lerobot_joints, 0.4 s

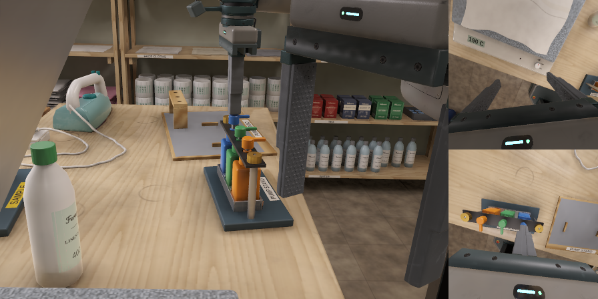R joints 92 14 -83 106 -86 96 81, 514 29 1035, 0 0 -100, 20 -98 0, 0. L joints 109 86 -89 103 96 -109 49, 443 599 1110, 0 0 -100, 50 -86 0, 128. Torso joints 721. Base. Camera 545 895 1278, -1 -93 -36, -100 0 3
{"right_j1.pos": 92.2, "right_j2.pos": 13.5, "right_j3.pos": -83.4, "right_j4.pos": 105.8, "right_j5.pos": -86.0, "right_j6.pos": 96.4, "right_j7.pos": 81.2, "right_grip.pos": 0, "left_j1.pos": 109.4, "left_j2.pos": 86.1, "left_j3.pos": -89.2, "left_j4.pos": 103.5, "left_j5.pos": 96.0, "left_j6.pos": -109.1, "left_j7.pos": 48.5, "left_grip.pos": 100, "t1.pos": 720.8, "forward.pos": 0.0, "left.pos": 0.0, "turn_left.pos": 0.0}

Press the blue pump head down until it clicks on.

{"right_j1.pos": 90.4, "right_j2.pos": 13.6, "right_j3.pos": -84.7, "right_j4.pos": 105.8, "right_j5.pos": -88.0, "right_j6.pos": 95.3, "right_j7.pos": 80.8, "right_grip.pos": 0, "left_j1.pos": 109.3, "left_j2.pos": 85.9, "left_j3.pos": -89.3, "left_j4.pos": 103.2, "left_j5.pos": 96.0, "left_j6.pos": -109.0, "left_j7.pos": 48.4, "left_grip.pos": 100, "t1.pos": 720.6, "forward.pos": 0.0, "left.pos": 0.0, "turn_left.pos": 0.0}
